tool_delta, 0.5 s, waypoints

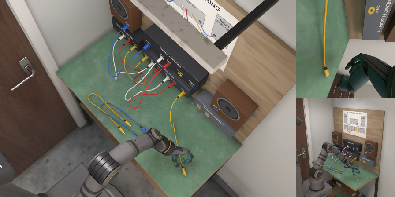R 155 1528 327, 23 73 -65, 95 -1 32, 9, tips 14 24 91, 14 55 92, 6 37 62. Base. Camera 1593, 0 92 39, 100 0 0

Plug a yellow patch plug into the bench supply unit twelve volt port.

R518500522503501501499t500500500i500500500m500500500
